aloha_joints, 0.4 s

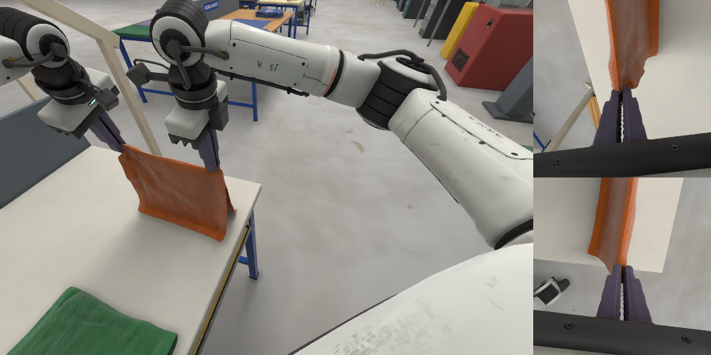R joints 90 20 -75 88 -100 101 16, 520 -70 1039, 17 -1 -99, 75 -65 13, 5. L joints 97 15 -90 56 -100 80 -87, 682 124 1039, 35 1 -94, -73 63 -27, 4. Torso joints 391. Base. Head -24 46. Camera 144 -33 1362, 64 -29 -72, -41 -91 0
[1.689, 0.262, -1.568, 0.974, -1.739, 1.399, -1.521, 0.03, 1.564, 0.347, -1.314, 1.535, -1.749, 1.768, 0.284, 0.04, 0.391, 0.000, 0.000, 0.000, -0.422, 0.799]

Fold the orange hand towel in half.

[1.735, 0.278, -1.544, 0.988, -1.725, 1.386, -1.523, 0.00, 1.681, 0.344, -1.361, 1.506, -1.676, 1.772, 0.278, 0.05, 0.391, 0.000, 0.000, 0.000, -0.422, 0.798]
